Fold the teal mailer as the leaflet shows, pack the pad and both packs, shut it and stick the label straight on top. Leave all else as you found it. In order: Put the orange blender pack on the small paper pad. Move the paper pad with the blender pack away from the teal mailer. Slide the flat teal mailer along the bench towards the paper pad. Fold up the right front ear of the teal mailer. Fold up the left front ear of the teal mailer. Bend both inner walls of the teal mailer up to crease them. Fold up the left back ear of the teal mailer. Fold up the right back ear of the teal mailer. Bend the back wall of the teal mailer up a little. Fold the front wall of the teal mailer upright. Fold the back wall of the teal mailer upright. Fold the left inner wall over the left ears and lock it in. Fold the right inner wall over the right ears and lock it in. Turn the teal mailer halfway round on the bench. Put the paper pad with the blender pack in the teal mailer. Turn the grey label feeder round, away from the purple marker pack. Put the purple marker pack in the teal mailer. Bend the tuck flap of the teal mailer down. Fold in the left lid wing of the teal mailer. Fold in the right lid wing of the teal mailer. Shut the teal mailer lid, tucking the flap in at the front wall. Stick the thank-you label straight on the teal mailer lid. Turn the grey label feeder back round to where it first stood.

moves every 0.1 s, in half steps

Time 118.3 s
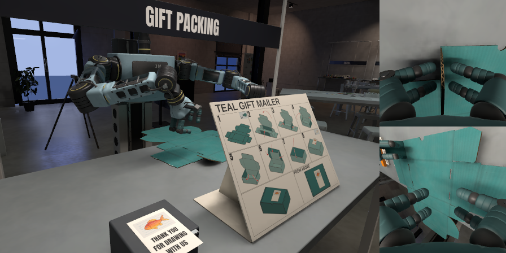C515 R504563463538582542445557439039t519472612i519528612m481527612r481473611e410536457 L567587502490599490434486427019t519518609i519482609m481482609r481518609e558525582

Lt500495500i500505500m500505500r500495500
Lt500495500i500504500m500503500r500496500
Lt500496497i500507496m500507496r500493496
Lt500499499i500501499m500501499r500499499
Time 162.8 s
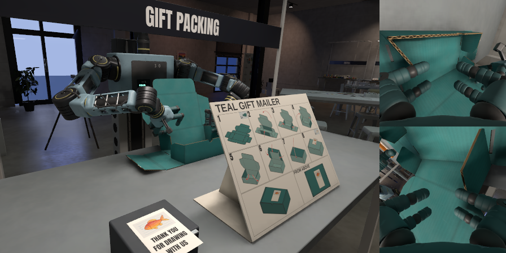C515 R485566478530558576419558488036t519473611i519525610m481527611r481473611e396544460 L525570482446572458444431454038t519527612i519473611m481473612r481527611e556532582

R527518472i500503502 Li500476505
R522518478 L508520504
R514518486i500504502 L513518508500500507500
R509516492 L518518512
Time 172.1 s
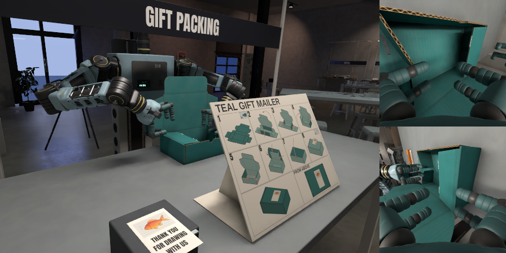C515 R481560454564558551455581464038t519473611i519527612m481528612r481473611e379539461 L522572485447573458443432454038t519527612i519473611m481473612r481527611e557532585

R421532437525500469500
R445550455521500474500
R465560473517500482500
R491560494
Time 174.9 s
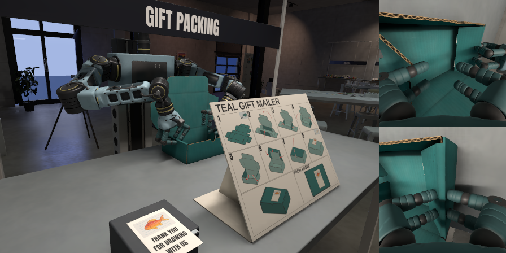C515 R491579461523595519425530441011t519485607i519512606m481513606r481486606e401537457 L522571485446572457444431455040t519527612i519472613m481469615r481527611e557532585

R501522504465500541500t500485505i500517505m500517505r500484505 L499494503i500490501m500492501
R498526504462500545500t500490503i500515504m500514504r500488504e577476504 Li500491500m500494499
R496528498464500543500t500495502i500510503m500510503r500488504 Li500493499m500496498
R495528496468500538500t500500499i500501499m500501499r500494501 Li500494499m500496498
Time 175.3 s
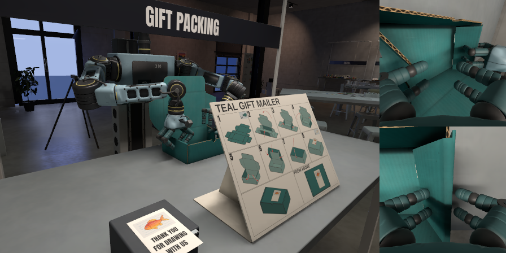C515 R490582461501600501422502438036t519474610i519526610m481526610r481474610e413533457 L522570485445571456445430455041t519527612i519470614m481469614r481527611e557532586

R492526496477500527500t500503499i500495498m500495498r500503498 Li500496498m500496498
R489526495485500517500r500506497 Li500499498m500496498
R489520495496500505500t500503499i500495498m500495498r500507496 Li500499498
R491516494504500495500t500503499i500495498m500496498r500506498 Li500500499m500496499
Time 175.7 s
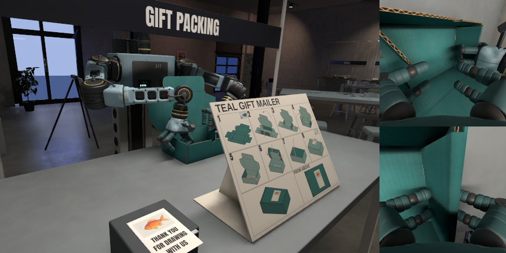C515 R489586460488599491423485438029t519477609i519522608m481522609r481478608e419533459 L522571485445571456445430455039t519527612i519472612m481472612r481527611e557533586

R491512494508500490500m500496498r500504499
R491512494508500487500t500503499i500497499 Lm500495499
R489512495508500490500i500498499m500497499r500502501 Li500499500
R492510496508500490500i500498500r500503501
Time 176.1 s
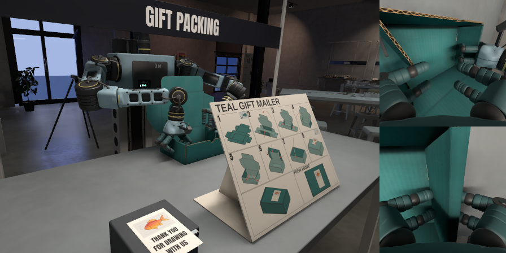C515 R488588459495600496422493438022t519480608i519518607m481518607r481482606e415535458 L522571485445571456445429456038t519527612i519473611m481473611r481527611e557533586

R493506497508500490500t500502500i500497500m500497500r500504500 Lm500495500
R496506498508500490500i500497499m500497499 Li500499501
Rt500502499i500497499m500496499r500504499
Rt500503498i500496498r500505498
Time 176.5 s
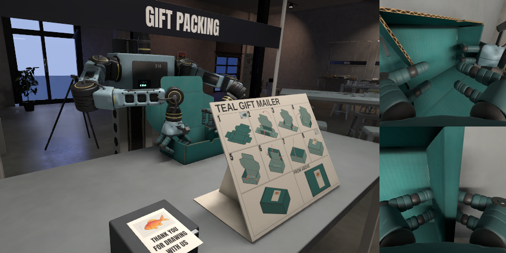C515 R488588459500600499422499438020t519480608i519517607m481517607r481482607e412535457 L522571486445571456445429456038t519527612i519473611m481473611r481527611e557533586

R496506498502500496500m500496498r500506497
R497506499507500493500i500496498m500496498r500507497
R497504499512500485500t500504499i500495498m500495498 Li500498501
R498504501519500478500r500508497 Lm500494500
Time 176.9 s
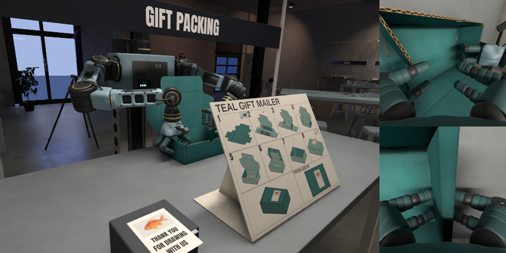C515 R488588459505600503422506438018t519481608i519516606m481516606r481482607e410536457 L522571486445571456445430456038t519527612i519473611m481473611r481527611e557533586

R498502501523500470500t500504498i500495498m500494498r500508496
R498500501527500465500t500505497i500495497r500509495
R498500501529500464500i500495498m500494498r500510494
R498498501530500463500t500506496r500511493
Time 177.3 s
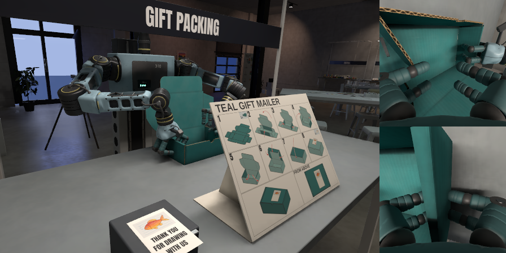C515 R488588460523596518425530441015t519482608i519513604m481514604r481483608e401539457 L522571485445571456445430455038t519527612i519473611m481473611r481527611e557533586

R498498501529500461500i500496499r500511492 Li500497501m500494501
R499500503528500462500t500505496r500511491e449516510
R501508502520500472500i500496500m500496500r500511491
R501516502t500504496r500511490
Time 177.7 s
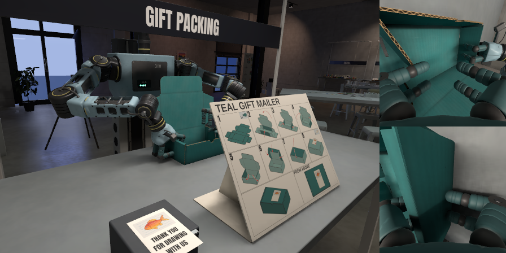C515 R489588460539587531432550446011t519484607i519511603m481512603r481485607e392541459 L522570485445571456445430455038t519527612i519473612m481472612r481527611e557532586

R501522502t500505496
R501526502t500504497i500498501r500509492 Lm500495500
R501526502t500501499i500500501m500500501r500503498
Rt500499500i500502501m500502501r500499501
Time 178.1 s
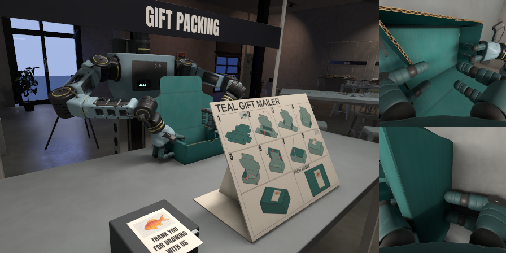C515 R489589460541585532433552447011t519483607i519510602m481511602r481484606e392542459 L522570486445571456444430456039t519527612i519472612m481472612r481527611e557533586

R501524502t500499500 Li500499500
R501524502
R498524501m500501500
R498526501t500499500i500502501m500502500r500500499
R498530501i500502500
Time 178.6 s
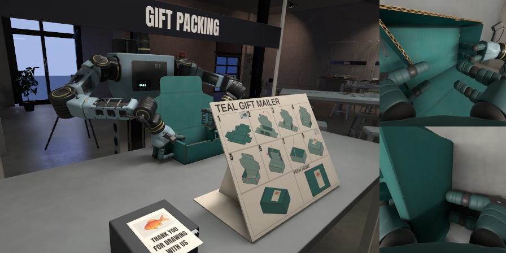C515 R489590460542585532434553447015t519481607i519513603m481514603r481482607e392542459 L522570486445571456444430456039t519527612i519473612m481472612r481527611e557533586

R498532501i500502500 Lm500496499
hold
Rr500502500
Rt500501499 Lm500495500
Rr500503500
hold
Rr500504500
Rt500502499 Li500499500m500494501
Rt500499501i500505506m500505506r500500501
R499522503t500501500i500501504m500501504r500503499
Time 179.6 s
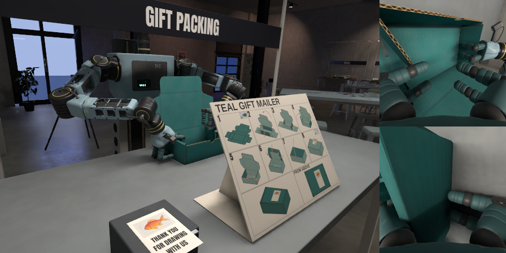C515 R489590460542585532434553447021t519479608i519516606m481516606r481480608e392543459 L522570486445571456444430456038t519527612i519473612m481473611r481527611e557533586

R499512503
R501506502
R501500502
R501498502
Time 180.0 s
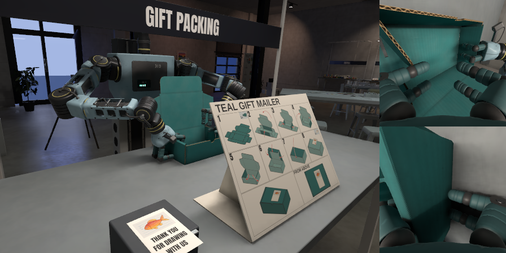C515 R489589460541585533433553447019t519480607i519515607m481516607r481482607e392542459 L522571485445571456445430455038t519527612i519473611m481473612r481527611e557533586

R499496503r500501500
Rt500502500i500498500m500498500r500502500 Li500498501
hold
Rt500502500r500502500
Rt500502500i500498500m500498500r500502500
Rt500502500m500497499r500503499
Rt500502500i500497499m500496499r500504499
Rt500502499i500496498m500496498r500504498
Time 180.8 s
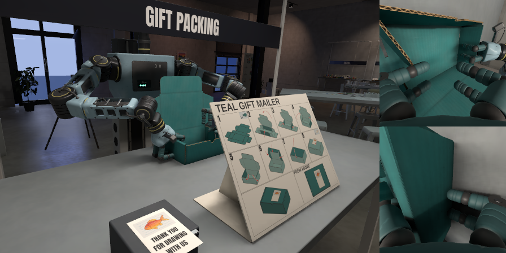C515 R489589460541585533433553447014t519483608i519514607m481515608r481484607e392542459 L522570485445571456445430455038t519527612i519473611m481472612r481527611e557532586

Rt500502499m500495498r500505498 Li500498501
Rt500503499i500495497m500494497r500505497
Rr500506497 Li500497501
Rt500503498i500494496m500493496r500506496 Lm500495500
Rt500503498i500493496r500507496
Rt500504498m500492495 Li500497502
R498500501t500504497i500492495r500508495
Rm500491494
Rt500504497i500491494m500490493r500509494
Rt500505497
Ri500490493m500489492r500510493 Li500497501
Lm500496500
Rt500506496i500489492m500488492r500511492
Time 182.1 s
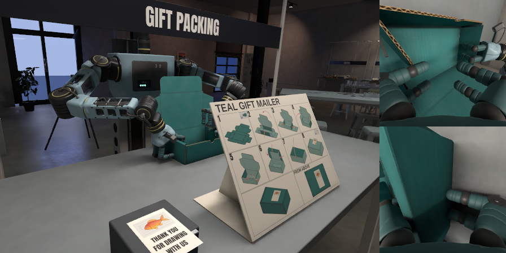C515 R489589460541586532433552447012t519485607i519513607m481514607r481486608e392542459 L522570485445571456445430455038t519527612i519473612m481472612r481527611e557532586

R498506501
R499512503t500506496i500489492m500488492r500511492
R499516503i500489492m500488491r500512491
R499520503t500505497i500491494m500491494r500509493 Li500497501
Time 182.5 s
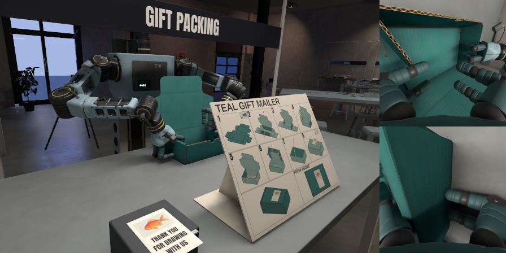C515 R489589460540586532433551446010t519485607i519512606m481512606r481486607e392542459 L522570486445571456444430456039t519527612i519472612m481472612r481527611e557532586

Rt500502499i500497498m500497498r500503498
Rt500499500i500501500m500501500r500499500
R499520503t500499500i500502500r500499500
Rt500499500i500502501m500502501
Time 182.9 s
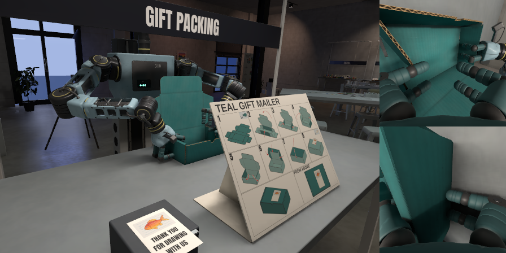C515 R489590460541586532433552446012t519484607i519512606m481513606r481484607e392542459 L522570486445571456444430456039t519527612i519472612m481473612r481527611e557533586

R498522501t500498500i500503501m500503501r500499500
R498524501r500499500
R498526501
R498526501t500498500i500502500m500503500r500499500 Li500498500
R498530501m500502500
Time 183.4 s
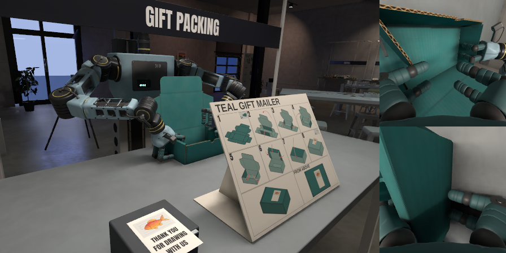C515 R489590460541585532434552447019t519480607i519516607m481517607r481480608e392543460 L522570486445571456444430456039t519527612i519472612m481473612r481527611e557533586

R498532501
hold
Rt500502499r500503499 Lm500496500
hold
Rr500504499 Li500499500
Rt500503499r500504499
Rr500505499
hold
R498530501t500502499i500501500m500501500r500504499
R499522503
R499512503t500499500i500505501m500504501r500501500
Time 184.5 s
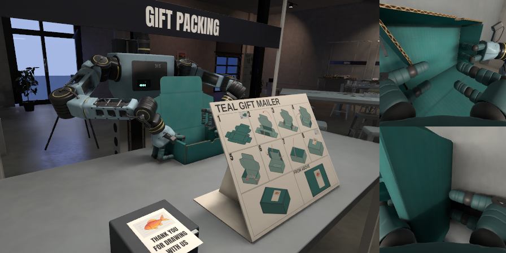C515 R489590460542585532434552447020t519480607i519517607m481518607r481481607e392543460 L522570486445571456444430456039t519527612i519473612m481473611r481527611e557533586

R501504504t500498500m500504501r500499501
R501496504t500497501i500505502m500504502r500498502 Li500499500
R502496503t500497501r500497502
Rt500497502m500502501r500497502
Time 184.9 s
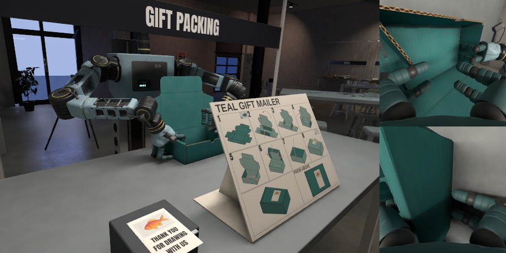C515 R489589460541585533433552447028t519477608i519521608m481522608r481480608e392543459 L522571485445571456445430455038t519527612i519473611m481473611r481527611e557533586

Rr500497502
R499498503t500500501
Rt500501500r500499500 Li500498501m500495501
hold
R493500504500498500500r500500499
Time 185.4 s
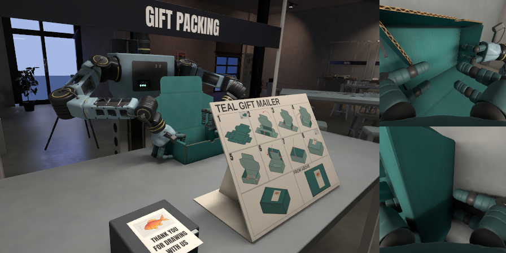C515 R489589461541585533433553447030t519476609i519522609m481523609r481477610e392543459 L522571485445571456445430455038t519527612i519473611m481473612r481527611e557533586

R489500505500496500500t500499500i500503501m500502501r500498500 Li500498501
R489484505
R493466504t500497502i500504502m500503502r500497502 Lm500496500
R497444502494498506500
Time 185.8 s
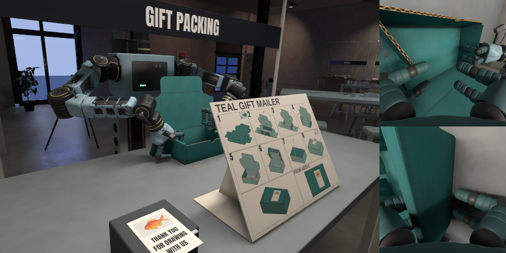C515 R488587461541585533434553446034t519475610i519525610m481525610r481475610e391542459 L522570485445571456445430455038t519527612i519473611m481472612r481527611e557532586

R499430503491500511500t500498502i500502502m500503502r500498502 Li500498501
R507416507485500520500e539454479
R518412517483500521500e556452479
R535436530485500517500
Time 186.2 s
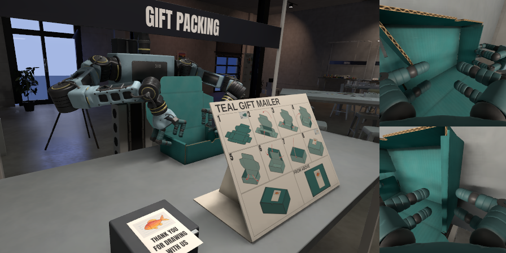C515 R489574462533591527430542442038t519473612i519527611m481527612r481473612e395535456 L522570485445571456445430455038t519527612i519473611m481472612r481527611e557533586

R543468539
R538502535498500504500
R523518520
R508526509
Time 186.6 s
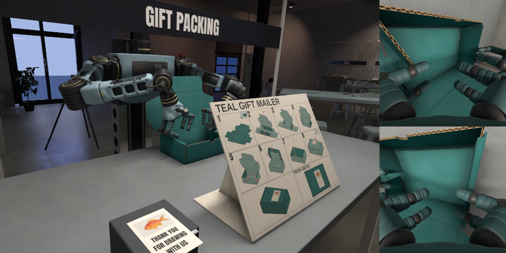C515 R495571467529593523428537441038t519473612i519527612m481527612r481473612e404534456 L522570485445571456445430455038t519527612i519473611m481472612r481527611e557533586

R502528503 L499500503
R498528501 L506492508m500497500
R498530501 L517484518
R498530501i500503502 L541476535500498500500m500498500
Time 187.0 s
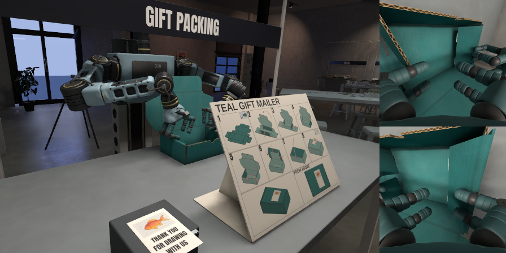C515 R495573467528593522428536440035t519473612i519525609m481524609r481473612e404535456 L522570486445571456445430456039t519527612i519472612m481472612r481527611e557532587

Rm500505504 L564476556502498499500i500500499m500499500
R499518503503500498500i500506505m500506506 L585486576502498496500i500501499m500500499e509476574
R502510503503500498500i500507506m500507507 L596500589504498495500m500501500e504476582
R507500507501500502500i500508506m500508507 L603516595m500501500e500476582
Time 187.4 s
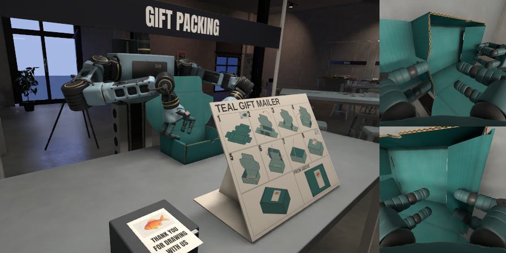C515 R495574467527594521428534440034t519473612i519524609m481523608r481473612e405535456 L533567496447572455444431454038t519527612i519473612m481473611r481527611e559529599

R514494514497500507500i500508506m500508507 L602528598503498498500m500499500e494486577
R530506526490500514500m500507505 L599536593503500498500m500499500e492490563
R541522535482500520500m500504503 L593538587
R539548536480500521500i500499499m500501500 L572534572
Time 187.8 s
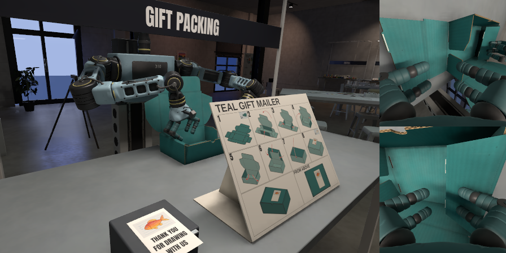C515 R499575470519597516425525438042t519473612i519531615m481531615r481473612e414533457 L553572514448573456444432453038t519527612i519473611m481473612r481527611e557527611

R530566530482500520500i500497497m500499499 L552526552
R517576518487500513500i500496497m500498498 L526514528
R507574507491500508500m500498498
R501562502i500499499
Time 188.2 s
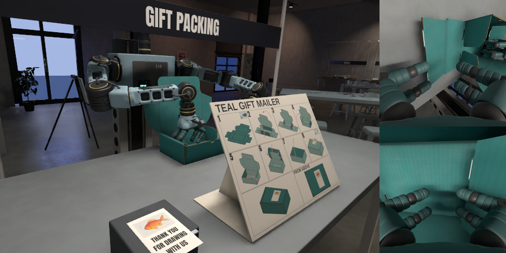C515 R504585474509599508423512437039t519473612i519528612m481529613r481473612e423536461 L560576521448573456444432453038t519527612i519473611m481473612r481527611e557526614

R497548499498500501500m500499498 L497498499502500499500
R496532501
R498522501m500499499
hold
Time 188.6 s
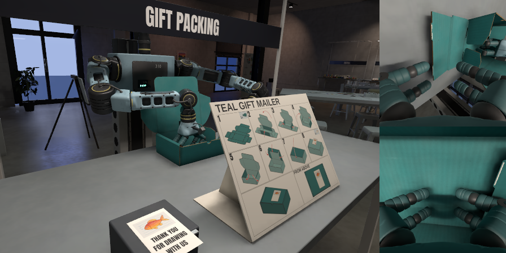C515 R504592474507600505423509437037t519473612i519526611m481526610r481473612e424538462 L560576521448574457443433453038t519527612i519473611m481473612r481527611e557526614

R499516503
hold
Ri500502502m500502502
R499514503
R499512503i500503503
R497498499502500496500m500503503
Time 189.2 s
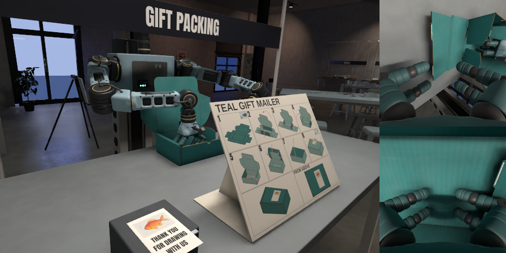C515 R503592474506600505423508437037t519473612i519526610m481526610r481473612e424538462 L560576521448574457443433452038t519527612i519473611m481473612r481527611e557526614

R492476496501502497500e492486491
R485442488500504500500i500503503m500503503e487468485
R475408481497506502500i500501501
R462392472494506506500i500499499
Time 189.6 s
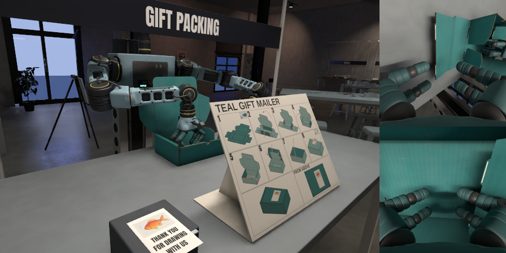C515 R502584472506600504422507438040t519473612i519529613m481529613r481473612e423534460 L560576521448574457443433452038t519527612i519473611m481473612r481527611e557526614

R452394465492504510500m500499499
R440414454492502513500
R430440446492500513500
R425484447492500513500m500499499
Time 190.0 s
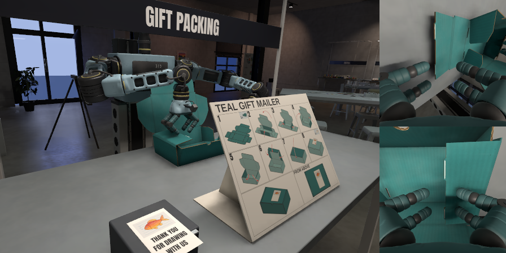C515 R493569465500600499421499439038t519473612i519528612m481528612r481473612e418527457 L560576521448574457443433452038t519527612i519473611m481473612r481527611e557526614

R434522453493500512500t500501498i500498498m500498498r500501498
R454560468t500502499i500496499m500497499r500503499
R476578482496500505500t500505498i500492497m500493498r500507497
R489580495t500500499i500501500m500501501r500500499
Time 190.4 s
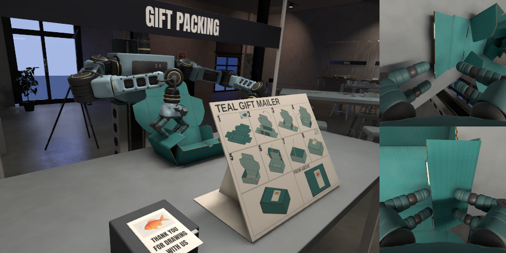C515 R484573458495600495421493440030t519475610i519521606m481521606r481476610e411528455 L559575521448574457443433453038t519527612i519473611m481473612r481527611e557526614

R494582499501500502500t500501499i500503503m500503504r500500499e496526505
R503504493501500497500t500501499i500502504m500502505r500500499 L501502494
Rm500502505
Ri500503505m500503505
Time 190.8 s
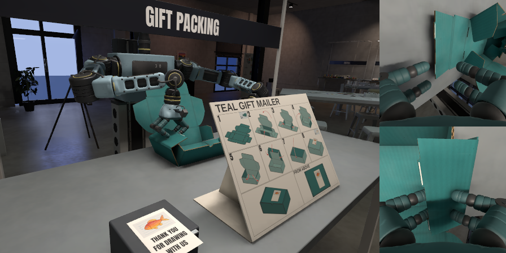C515 R484573458494600494421492439027t519476609i519520605m481519605r481476609e412528455 L560576521448574457443433452038t519527612i519473611m481473612r481527611e557526613

Rm500504504
Ri500504503m500504504
R498506501i500504503m500504504
Ri500504503m500504504
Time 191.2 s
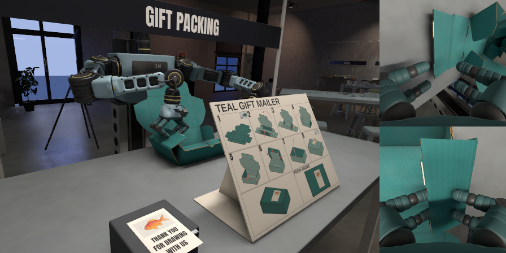C515 R485573458495600494421492439028t519477609i519521607m481521606r481477609e412528455 L560576521448574457443433452038t519527612i519473611m481473612r481527611e557526614

Ri500504504m500504505
R498508501500500500500m500504505
R498508501m500504505
Ri500502503
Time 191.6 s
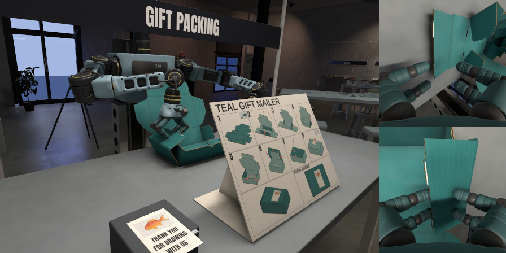C515 R484573458494600494421491439030t519477609i519523609m481523608r481477609e412528455 L560576521448574457443433452038t519527612i519473611m481473612r481527611e557526614

R498506501t500494504i500508506m500510508r500495504 L493498497
R502498503t500491507i500514509m500516511r500491507 L480492492497500499500
R512484504t500497502i500508505m500510507r500497502 L461484481496502498500
R527462501501500494500 L432472466492502496500
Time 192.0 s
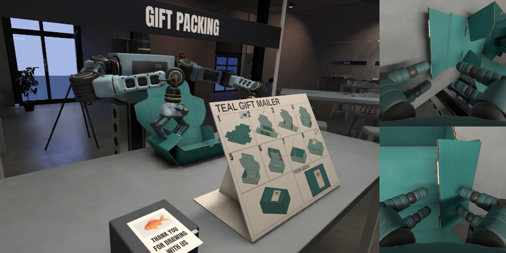C515 R485572458494600494421491439046t519470614i519533616m481533616r481471614e413527455 L557575520449574456443433453038t519527612i519473611m481473612r481527611e557526614

R548444492501500490500i500496497m500501501 L407462454489502495500
R566440473498498479500i500495496m500497497 L388454448486502493500
R583456451497496471500m500494496 L378452445484504494500
R595480426497496463500m500494496 L376452441484504494500
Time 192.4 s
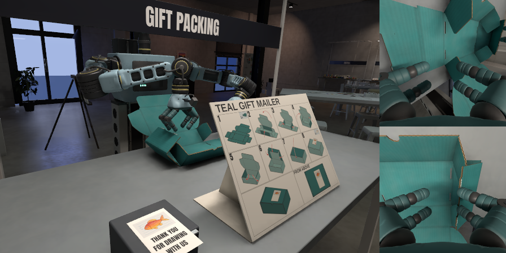C515 R496563454503600494421498439039t519473612i519529613m481531615r481473612e419524456 L541568511451573452439432459038t519527612i519473611m481473612r481527611e557526613

R601502413496496462500m500496497e538496513 L375452440485504496500e510502457
R596522409497498466500e546500518 L379454442487502495500
R582534418496498476500 L389456450487502495500
R560536435 L411466461489502495500
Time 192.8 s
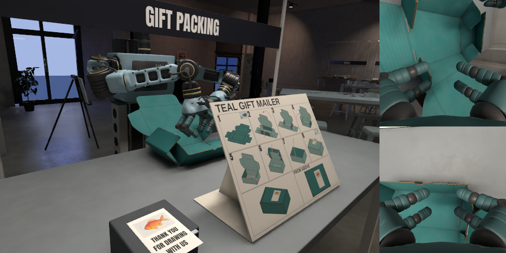C515 R513565439521598494423512437038t519473612i519528612m481527612r481473612e427523460 L520560501453571447436431465038t519527612i519473611m481473612r481527611e558526605

R540532456497500492500 L439476474491502497500
R520520477497500495500 L467486486494502499500
hold
hold
